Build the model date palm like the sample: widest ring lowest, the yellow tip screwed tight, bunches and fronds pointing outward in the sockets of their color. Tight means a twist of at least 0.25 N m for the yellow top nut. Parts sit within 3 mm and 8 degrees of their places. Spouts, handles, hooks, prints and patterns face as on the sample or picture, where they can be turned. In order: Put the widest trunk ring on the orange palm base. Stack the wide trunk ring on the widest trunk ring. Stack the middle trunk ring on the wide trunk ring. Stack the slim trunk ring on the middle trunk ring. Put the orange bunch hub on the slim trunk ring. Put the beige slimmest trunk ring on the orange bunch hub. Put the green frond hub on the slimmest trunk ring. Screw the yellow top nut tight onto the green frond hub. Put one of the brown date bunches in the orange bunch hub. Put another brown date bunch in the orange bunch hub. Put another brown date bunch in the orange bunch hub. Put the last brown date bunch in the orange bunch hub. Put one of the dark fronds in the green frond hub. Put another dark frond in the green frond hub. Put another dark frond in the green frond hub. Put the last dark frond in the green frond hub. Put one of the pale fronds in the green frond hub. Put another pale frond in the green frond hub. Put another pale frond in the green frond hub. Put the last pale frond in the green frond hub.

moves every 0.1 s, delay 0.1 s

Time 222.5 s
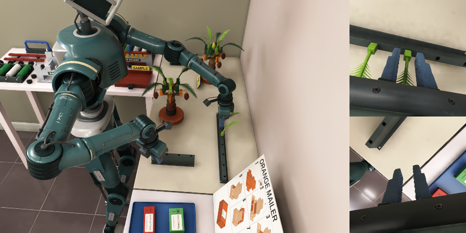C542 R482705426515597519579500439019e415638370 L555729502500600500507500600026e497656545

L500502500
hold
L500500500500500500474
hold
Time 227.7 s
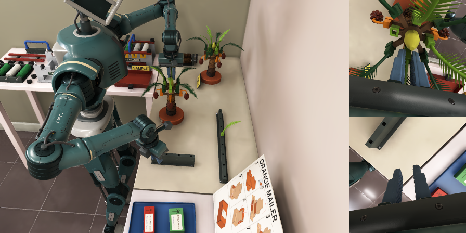C542 R482705426515597519579500439019e415638370 L494685534501600508400500505010e488625604

L500506500
L500507500
L500507500
L500507500
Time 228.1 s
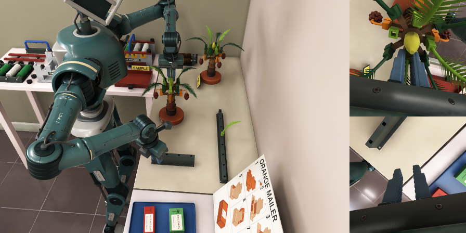C542 R482705426515597519579500439019e415638370 L494687534501600508400500505010e489626603

L500506500
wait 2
L500503501
L500501501500501501510
L500500500500501500509
L500500500500500500500
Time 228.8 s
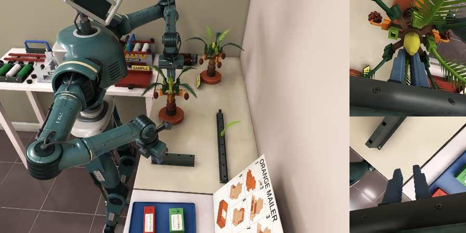C542 R482705426515597519579500439019e415638370 L494687534500600508400500506016e489626603

hold
R500499500 L500499500
R503495503 L500492500
R508491507500499500507 L500484499
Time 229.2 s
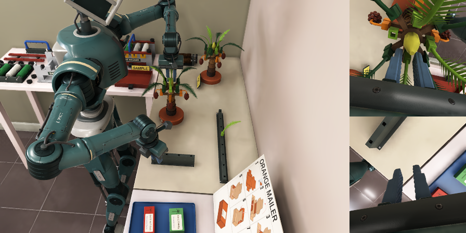C542 R482704427515597519579500439019e416638370 L494686534500600508400500505019e489625604

R518490515500496500500 L500478499
R528492523499492501500 L500475498e497484500
R535496531498483501500e562490511 L500478499e498489499
R538500534497473501500e568488518 L501481500e498491499
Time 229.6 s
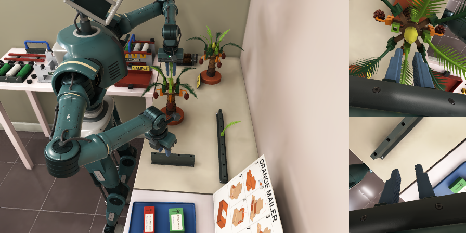C542 R493701436511597520587500450026e435636373 L494676533501600508400500505019e488620603

R537502532497466501500 L500476502e496488501
R534504531497463501500 L500466504e493483503
R531504528496463500500 L499458510e488481508
R530504526496463500500 L499456517
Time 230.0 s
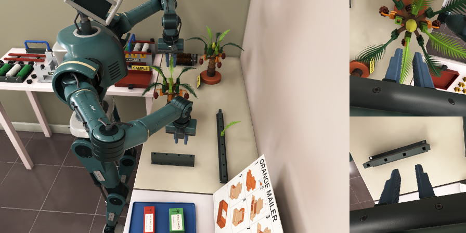C542 R508702449500599517600500501026e460633384 L494662535500600508400500505019e485614605

R529504525496463499500 L499465521
R529504524496463498500 L499477522
R529504524496463498500 L499488520
R530503524497463497500 L498495519
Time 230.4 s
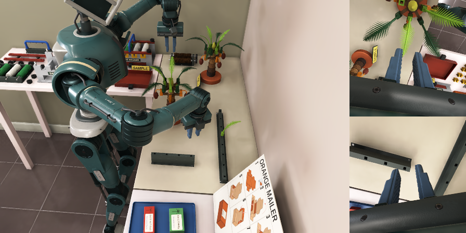C542 R521704460494599509585501553026e476634399 L493651544500600507400500506019e478612611

R531504525497463497500 L498503526
R533504526497463496500 L498510534
R535506529498463496500 L498521538
R537508530498464496500 L498529534
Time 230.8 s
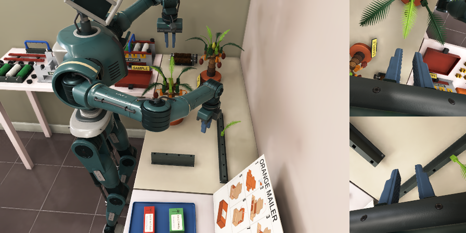C542 R535705471495600502544500590026e487637416 L492655557500600507400500506019e470618622

R539513530499468496500 L499527524
R538519530499473496500 L499520515
R532527526500484497500 L499518511501500500500
R524531520 L499521512
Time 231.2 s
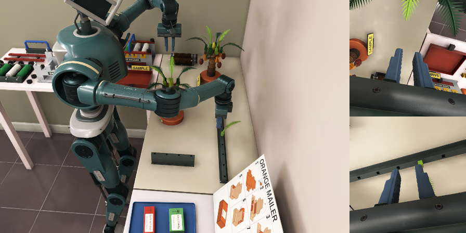C542 R550713484499600500508500600026e493643438 L491665565500600508400500505019e463625628

R515528511500499499500 L499531515
R507521504 L499542517e480516513
R502511500 L499550516e481515511
L499552512
